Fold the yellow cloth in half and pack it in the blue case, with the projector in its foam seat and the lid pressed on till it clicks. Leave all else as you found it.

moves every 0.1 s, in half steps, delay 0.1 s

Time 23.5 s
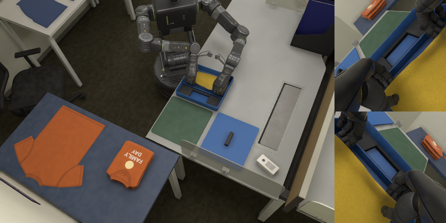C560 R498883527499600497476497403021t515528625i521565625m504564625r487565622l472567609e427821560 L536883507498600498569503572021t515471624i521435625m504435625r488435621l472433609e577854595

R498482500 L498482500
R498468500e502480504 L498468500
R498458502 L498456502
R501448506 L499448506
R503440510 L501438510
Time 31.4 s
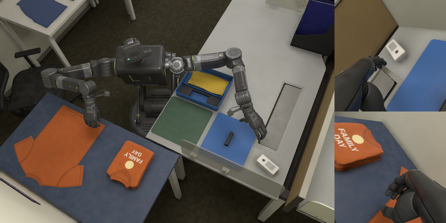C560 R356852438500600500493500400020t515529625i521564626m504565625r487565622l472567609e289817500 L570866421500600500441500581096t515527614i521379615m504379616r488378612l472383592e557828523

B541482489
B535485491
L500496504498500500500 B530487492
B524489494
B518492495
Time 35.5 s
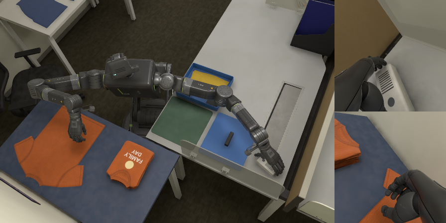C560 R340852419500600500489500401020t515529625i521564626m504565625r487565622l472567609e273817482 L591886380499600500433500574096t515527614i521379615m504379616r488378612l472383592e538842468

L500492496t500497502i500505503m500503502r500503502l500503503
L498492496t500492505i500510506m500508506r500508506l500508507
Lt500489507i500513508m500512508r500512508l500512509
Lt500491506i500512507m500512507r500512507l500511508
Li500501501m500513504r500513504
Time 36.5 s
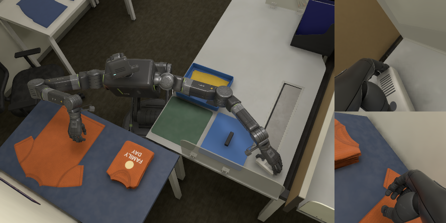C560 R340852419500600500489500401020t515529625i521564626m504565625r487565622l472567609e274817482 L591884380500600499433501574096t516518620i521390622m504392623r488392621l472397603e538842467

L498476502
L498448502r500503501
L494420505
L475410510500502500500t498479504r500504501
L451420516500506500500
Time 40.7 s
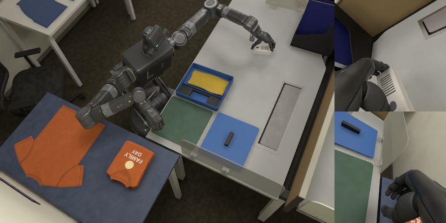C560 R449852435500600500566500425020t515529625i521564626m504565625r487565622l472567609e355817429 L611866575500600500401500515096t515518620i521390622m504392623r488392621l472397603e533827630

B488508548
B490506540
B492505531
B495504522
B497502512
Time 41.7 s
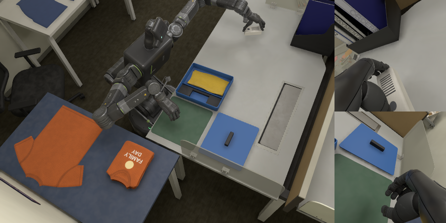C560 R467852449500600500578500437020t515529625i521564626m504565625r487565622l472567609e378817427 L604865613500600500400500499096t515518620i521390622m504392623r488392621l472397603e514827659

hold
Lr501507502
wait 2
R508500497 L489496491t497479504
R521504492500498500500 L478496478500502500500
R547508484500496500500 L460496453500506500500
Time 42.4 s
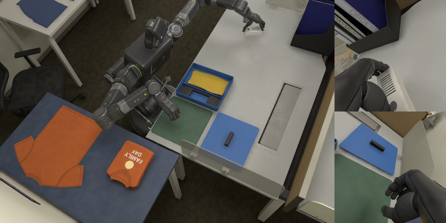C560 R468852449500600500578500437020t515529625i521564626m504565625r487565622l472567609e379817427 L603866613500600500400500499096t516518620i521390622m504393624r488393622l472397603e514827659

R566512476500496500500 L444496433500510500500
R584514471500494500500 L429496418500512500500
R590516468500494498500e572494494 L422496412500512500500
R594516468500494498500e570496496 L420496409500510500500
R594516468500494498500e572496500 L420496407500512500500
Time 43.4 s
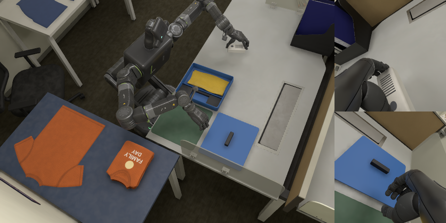C560 R508859435499600500583501445020t515529625i521564626m504565625r487565622l472567609e412817425 L570866574500600500401500516096t516518620i521390622m504393624r488393622l472397603e522832653

R594516468498494498500e580510521 L420496407498512500500e573550417
R592514468500494498500e580510525 L420496407498512500500t496479504i500512504e574546401
R592514468500494498500e583514531 L420498407500512500500e572540387
R588514470500494498500e581520535 L418498407500512502500e566522378
R580514473500494498500e580520539 L418498407500512502500e557494377
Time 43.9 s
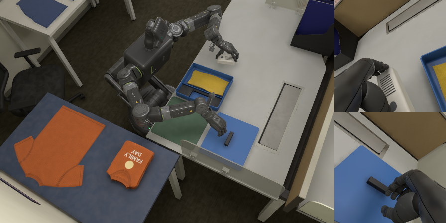C560 R531864426499600500586501450020t515529625i521564626m504565625r487565622l472567609e432820431 L551866552501600499403501525096t515518620i521390622m504392624r488393622l472397603e539843632

R559510481 L420496409500512500500e547470377
R537504487498498496500 L420496407500512500500e537456374
R517498492 L418496407500512500500e527444373
L418496409500512500500e513434374
L418498407500512500500t499479504e503426375
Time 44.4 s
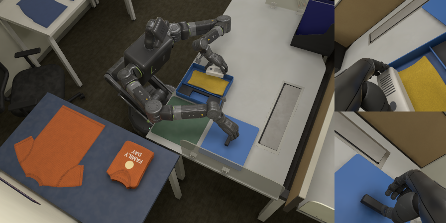C560 R545866422500600500588500452020t515529625i521564626m504565625r487565622l472567609e444822437 L531866529500600500406500535096t514518620i521390622m504392624r488393622l472397603e550837601

R496496500500500500500 L420496407500512502500e487420377
L420498407500512502500e476414384
L420496409500512500500e464414389
R498496502 L426500416500512500500e453420400
L436506429498510500500e456450415
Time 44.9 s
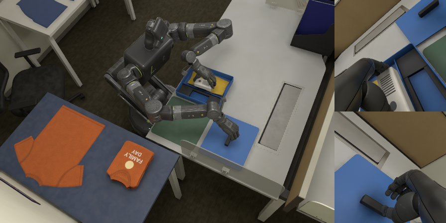C560 R545866421500600500588500452020t515529625i521564626m504565625r487565622l472567609e445822437 L512867506500600500410500544096t515518620i521390622m504392624r488393622l472397603e546816571

L460516455498506500500e475486446
L482522483e494512474
L498516498e501512494
hold
hold
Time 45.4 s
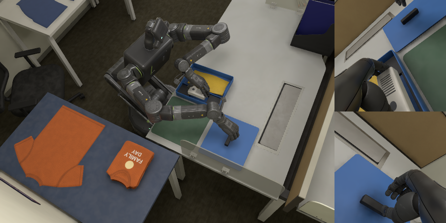C560 R545866421500600500588500452020t515529625i521564626m504565625r487565622l472567609e445823437 L503871496500600500412500548096t515518620i521390622m504392624r488393622l472397603e541811558

L498496502
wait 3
R498498504 L500498504
hold
R500498504
hold
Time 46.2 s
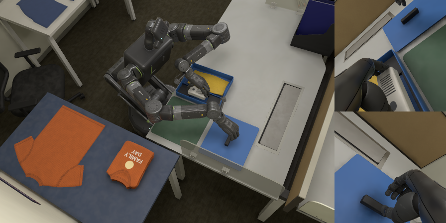C560 R545866422500600500588500452020t515529625i521564626m504565625r487565622l472567609e445823437 L503871496500600500412500548096t515518620i521390622m504392624r488393622l472397603e541812559

Lt499479504i499511503r499506502
hold
L500498502500500498500
L504502504499502494500
L504512504501502490500
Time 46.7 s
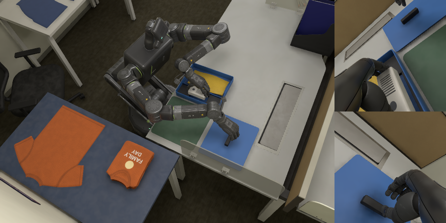C560 R546866422500600500588500452020t515529625i521564626m504565625r487565622l472567609e445823438 L503871496501600500412501548096t515518620i521390622m504392624r487393622l472397603e541812558

L502522502503502488500
L500526500503500488500
L498522500503500490500e488494479
L498512500501500492500e489488485
Le493492493
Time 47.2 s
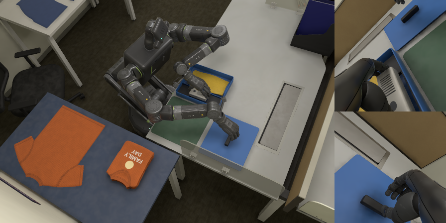C560 R546867422500600500588500452020t515529625i521564626m504565625r487565622l472567609e445823438 L505877496509600502413507549096t515518620i521390622m504392624r487393622l472397603e539812554

L498498502
hold
R498496502 Lt497479504i501511503m500507501r501506501
hold
L500502502502500500500
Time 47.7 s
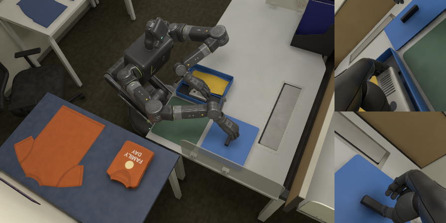C560 R546866422500600500588500452020t515529625i521564626m504565625r487565622l472567609e445823438 L504877496511599502413509549096t515518620i521390622m504392624r487393622l472397603e538811553

L498506502
L496506500502500500500
L492502501
L496502502499500506500
L500504504495502514500
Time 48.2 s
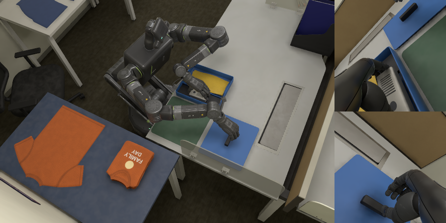C560 R545866422500600500588500452020t515529625i521564626m504565625r487565622l472567609e445823438 L504879496512599503413509549096t515518620i522390622m504392624r488393622l472397603e538812552

L507508505493500517500
L507512505493500513500
L504512504
L502510502
L500506502
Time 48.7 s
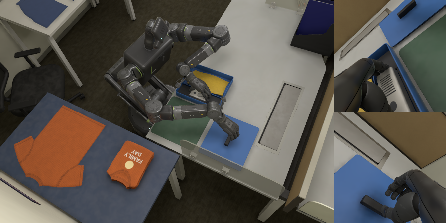C560 R545866422500600500588500452020t515529625i521564626m504565625r487565622l472567609e445823438 L505882496502600499413502549096t515518620i522390622m504392624r488393622l472397603e542816558

hold
hold
hold
L498500502t500488504i500505502m500503501r500503501
Lt501500500i500499500m500500501r500500501
Lt500501499m500499499r500499499l500499500
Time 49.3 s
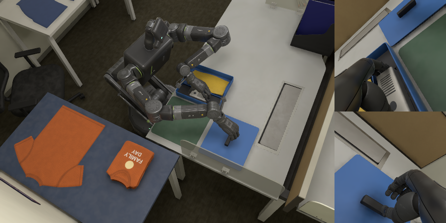C560 R545866422500600500588500452020t515529625i521564626m504565625r487565622l472567609e445823438 L505883496501600499413502549096t515519620i522390622m504392624r488392622l472397603e542817558

Lt500501499i500498499m500498498r500498499l500498499
Lt499501499i500497499m500498498r500498498
Lt499502498i500496498m500497498r500497498l500496498
Lt500506496i500490492m500492495r500490493l500491493
Lt499505497i500493494r500492495l501491494
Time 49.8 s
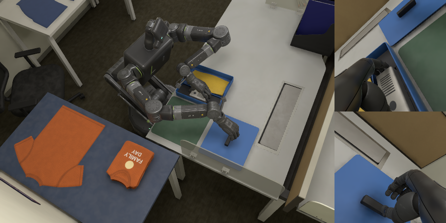C560 R545866422500600500588500452020t515529625i521564626m504565625r487565622l472567609e445823438 L505883497502600499413502549096t515522618i522386620m504389621r488389619l472395602e542817558

Lt500502498i500497496m500494497r500494496
Li499500500l500496496
L500492500r500499499l499496497
L498484500i500501501e501486506
L498468502
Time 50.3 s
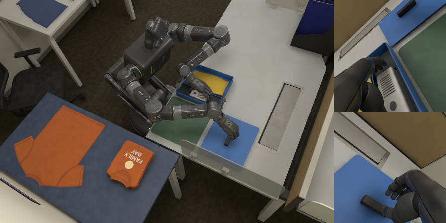C560 R545866422500600500588500452020t515529625i521564626m504565625r487565622l472567609e445823438 L505882496502600499413502549096t515525615i521381616m504381617r488381614l472385594e542817558

L498450502
L500438502
L500434500
L500442502
L498456502
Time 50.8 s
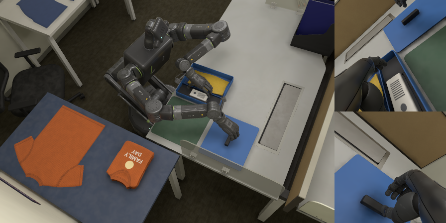C560 R545866422500600500588500452020t515529625i521564626m504565625r487565622l472567609e445822438 L505870496502600499413502549096t515525615i521381616m504381617r488381614l472384593e541810560

L498474502
Le498490504
hold
hold
hold
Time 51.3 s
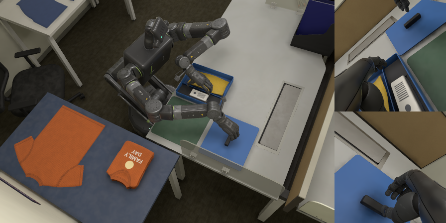C560 R545866422500600500588500452020t515529625i521564626m504565625r487565622l472567609e445822438 L505865497502600499413502549096t515525615i521381616m504381617r488381614l472384593e540806562

hold
Rt500495501i501506502m500502501r500499499
Rt499483502i501520503m501513502r501489493l502494499
Rt500470500i502532500m501527502r502475473l505481489
Rt500466498i502532497m502531501r502477458l507473471
Rt501475497i502521496m502528498r501489459l505480461
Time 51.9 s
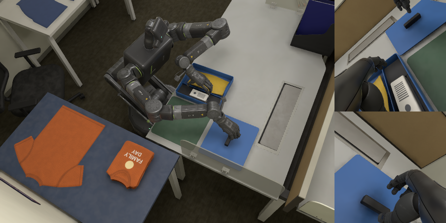C560 R545866422500600500588500452066t515507626i522591628m505585628r489545603l476553602e445822438 L505865497502600499413502549096t515525615i521381616m504381617r488381614l472384593e540806562

Rr500500476l502492468
Rr500503490l500499481
Rr500500495
R498498502t500506501i500497500m500498499r500500496l500500496 L500496502
R498504502t500512501i500492500m500492499 L507496511
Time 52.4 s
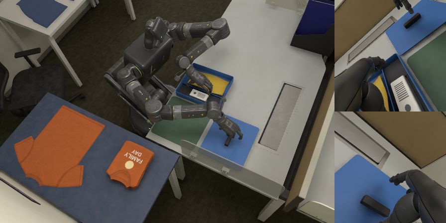C560 R545866422500600500588500452096t516488623i524604625m506606626r490540568l479539561e445822438 L505865497502600499413502549096t515525615i521381616m504381617r488381614l472384593e540806562

R498512502t499515501i500489500m500488500 L518496525500502500500
R498524502t499512500i500492499m500487500 L536494549500504502500
R498532502t500512500i500491500m500487501 L552492570500504502500
R498530502t500513500i500488500m500488500 L564492587500504500500
R498520502t500514500i500489500m500488500 L570492594500506500500e521522649
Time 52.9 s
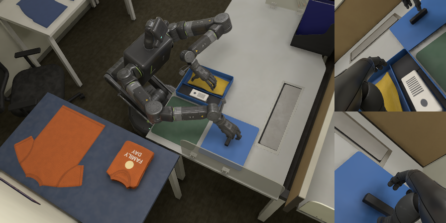C560 R545872422500600500588500452064t515509624i524588626m506588625r490540566l479539560e445825437 L513864507501600499414501551096t515525615i521382616m504381617r488381614l472384593e545808574

R498508502i500489500m500488500 L573492598500508500500e508528662
R498502502t500502500i500495500m500495500 L575490600502508500500e493536667
Rt500502500i500495500m500495500 L573490598502506500500e478546661
Rt500502499m500498499l500500499 L573490596502506500500e463552654
Rt501512498i499493499m500493499r500500498l501501498 L573492598500506500500e446558645
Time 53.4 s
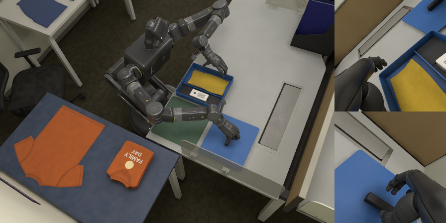C560 R546874422500600500588500452040t515519624i524575626m506575625r490540566l478539560e444826437 L532863531501600499417501556096t515525615i521382616m504381617r488381614l472384593e545816613

Rt500502500i500498500m500499500r501500500l501500500 L573490596500506500500e437556632
Rt501508499i500494499m500495499r500500499l500500499 L573490596502506500500
Rt500494501i501502500m500502501r500500501l500500501 L573490596502506500500
L568492592502506500500
Rm500503501 L561492581
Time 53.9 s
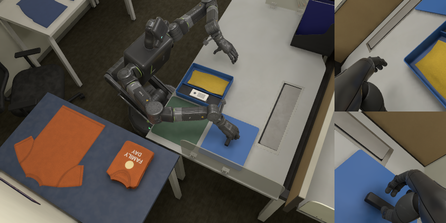C560 R545874422500600500588500452031t516525624i524571625m506571625r490540566l479539559e445826437 L550861554500600499421500561096t515525615i521382616m504381617r488381614l472384593e530829645

L545494560500504498500
L527494538
L512496519502502500500
hold
hold
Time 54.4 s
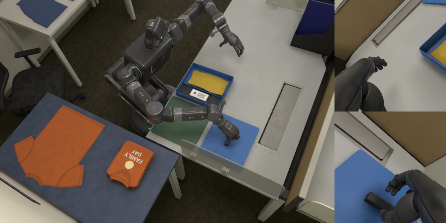C560 R545874422500600500588500452037t515520624i524573625m506573626r490540566l479539560e445826437 L559860566500600500422500563096t515525615i521382616m504381617r488381614l472384593e520835655

hold
hold
hold
R496496498 L496496496
hold
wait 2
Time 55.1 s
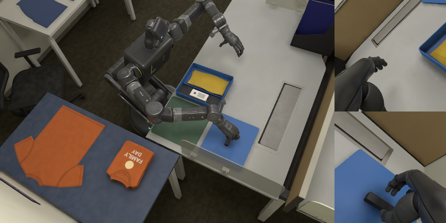C560 R545874422500600500588500452037t515520624i524573625m506573626r490540566l479539560e444826437 L559860565500600500422500563096t515525615i521382616m504381617r488381614l472384593e521835654

R498510500
R498524500
R496542500
R496546500
R496542498
R496528500
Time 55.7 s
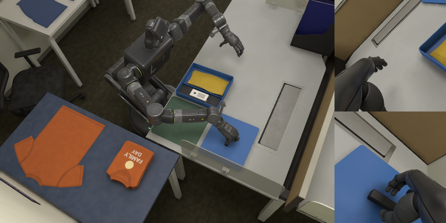C560 R545881422500600500588500452037t515520624i524573625m506573626r490540566l479539560e444830436 L559860565500600500422500563096t515525615i521382616m504381617r488381614l472384593e521835654

R498512500
R498504500
hold
hold
Rt500504500i500498500m500497500
Rt500509500i500492500m500491500
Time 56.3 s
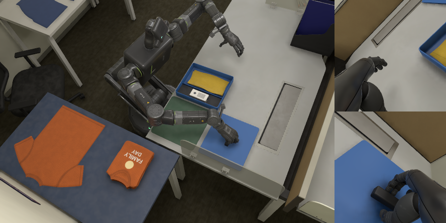C560 R545885422500600500588500452037t515520624i524573625m506573625r490540566l479539560e445832436 L559860565500600500422500563096t515525615i521382616m504381617r488381614l472384593e521835654

Rt500502500i500497500m500497500
Rt500511498i499496499m500495498r500500499l500500499
Rt502525492i498489497m500489495r500500497l500500497
Rt504537484i498482494m499482492l501500497
Ri498483495r500500497
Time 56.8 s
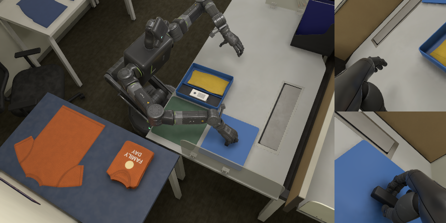C560 R545885422500600500588500452018t515533623i523566624m506565624r490540565l478539559e445832436 L559860565500600500422500563096t515525615i521382616m504381617r488381614l472384593e521835654

Rt504532485m499484493r500500497l501501498
R496494500l501501498
R498484500t504531485r500500497l500500498
R498468500t503529487i498485495m499485494l500500498
R498438500t503526488i498486495m499486494r500501497l500500498e502468504
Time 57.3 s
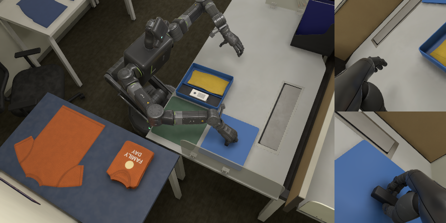C560 R545885422500600500588500452016t516534623i523565625m506565624r490540561l479540555e444832436 L559860565500600500422500563096t515525615i521382616m504381617r488381614l472384593e521835654

R495416507500498500500t503524490i499487496m500487495l500501498e500458504
R488412527500488498500t502522491i499488496m500488495r500501498l500501498e490458497
R480428550500476500500t502521492m500489496r500501498e479470492
R474456569500466500500t501520492i499489496l500501499e475484486
R471478581500460500500i499489497m500490496r499501499l500501499e473496484
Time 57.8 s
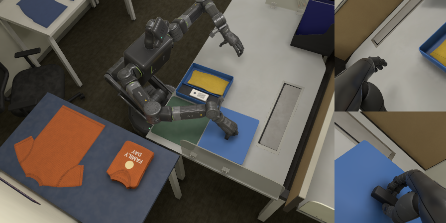C560 R544869427500600499591499459016t516533623i523565625m506565624r490542557l478541552e442824435 L559860565500600500422500563096t515525615i521382616m504381617r488381614l472384593e521835654

R469494585500460500500t501519493i499490497r499501499e477500486
R469496587502458500500
R469496585502458500500
R469498587502458500500
R469498585500460500500
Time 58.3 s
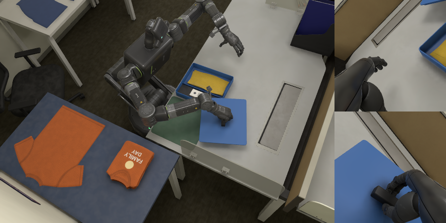C560 R537866447500600500600500493016t516533623i524565625m507565625r490543556l478542551e436824432 L559860565500600500422500563096t515525615i521382616m504381617r488381614l472384593e521835654

R469496585500460500500t502521492m499489496e498504498
R469498585500458500500t502523491i498487496m499487495e500502500
R469496585502458500500
R469496585502460500500
R469498587500460500500
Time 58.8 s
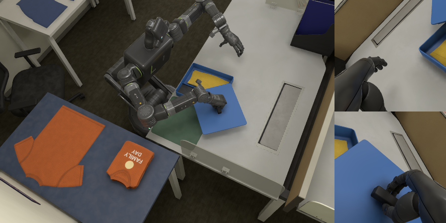C560 R530867468501600499596500527016t515533623i523564625m506564625r490543556l478542551e435825431 L559860565500600500422500563096t515525615i521382616m504381617r488381614l472384593e521835654

R469496585500458500500t502522492i499488497m499488495
R469496587500458500500
R469496585502458502500t502521493i499489497e525504514
R469498585502460500500t501520493i499490497m500490496
R469498585500458500500t501518494i499491497
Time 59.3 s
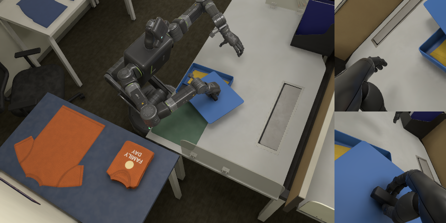C560 R523867490500600499581500559016t515532624i524564625m506564625r490543556l478542551e439827433 L559860565500600500422500563096t515525615i521382616m504381617r488381614l472384593e521835654

R469498585500460500500t501517494i499492497m500492496
R469496585500460500500t501516495i499493498m500492497
R471496579500462500500t501515495
R477496562500470500500t501516495e532502523
R484496544502478500500e521500516
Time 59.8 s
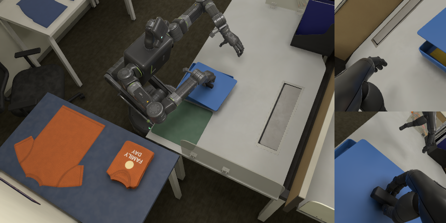C560 R517867511500600499556501583017t515532624i524564625m507564625r490543556l478542551e447829438 L559860565500600500422500563096t515525615i521382616m504381617r488381614l472384593e521835654

R492496521
hold
hold
Rt502515496
Rt502514496m499492497
